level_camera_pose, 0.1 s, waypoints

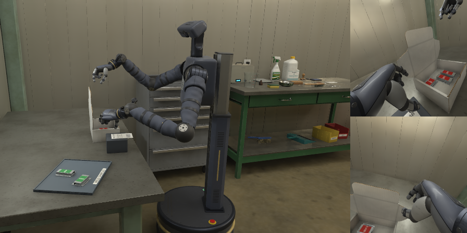R -480 311 1859, -16 85 -50, -95 -27 -16, 14, tips 15 26 124, 15 67 125, 6 44 74, -10 40 66, -21 39 60. L -357 497 1559, -29 82 49, 92 38 -11, 54, tips 15 0 124, 15 -94 125, 6 -44 74, -10 -40 66, -22 -39 59. Base. Camera 632, 1 27 96, 100 -3 0
R380578715484585450405473484014t500500500i500500500m500500500r500500500l500500500 L411624640471582549592538489054t500500500i500500500m500500500r500500500l500500500 B500500500

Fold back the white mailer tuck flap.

R377576701480589459408469477014i499500500 L409621635466574559594532513055t500501500m500500499r500500499l500501499
